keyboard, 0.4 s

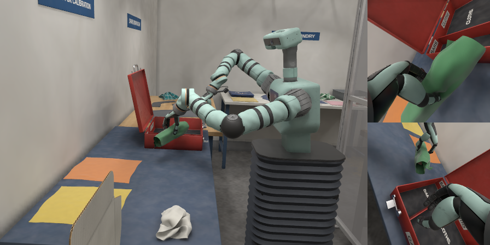R 123 352 1726, 8 100 3, -92 9 -39, 23, tips 12 21 104, 18 57 105, 3 58 105. L -44 398 1507, 0 100 0, 80 0 -60, 21, tips 13 -21 105, 18 -54 105, 4 -56 106. Base. Camera 528, 1 23 97, 100 -4 0

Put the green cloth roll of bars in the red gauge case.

L> x15 B 0 -18 0.0
